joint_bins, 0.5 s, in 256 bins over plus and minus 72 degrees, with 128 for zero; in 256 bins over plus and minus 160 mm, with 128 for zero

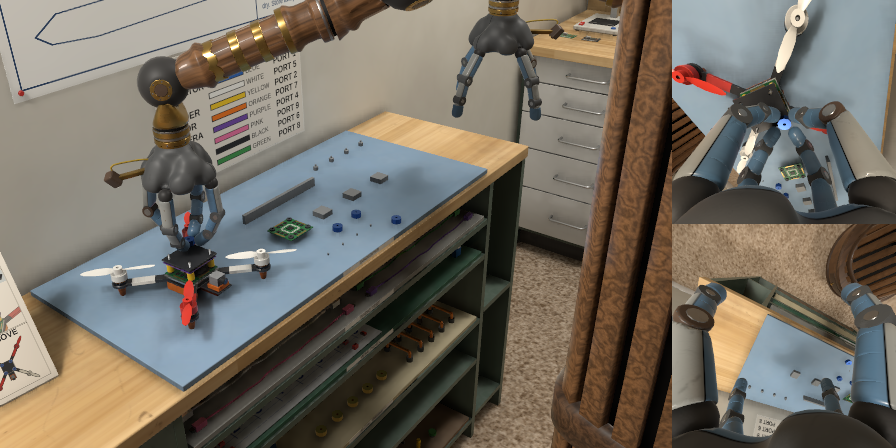R joints 71 46 -89 105 47 -101 -60, 602 -354 1061, 0 0 -100, 0 100 0, 195, tips 0 -110 179, 109 0 179, 0 109 179, -109 0 179. L joints -37 63 111 89 -62 -71 161, 635 357 956, 0 0 -100, 72 69 0, 25, tips 0 23 178, 21 0 179, 0 -21 178, -23 1 178. Torso joints 631. Base. Camera -449 736 1598, 73 -47 -49, -55 -83 -3

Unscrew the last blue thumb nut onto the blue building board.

128 128 128 128 128 128 128 255 128 128 128 128 128 128 128 128 128 128 128 128 123 114 115 128 141 114 37 36 128 128 128 130 128 128 128 127 129 127 127 128 127 128 128 128
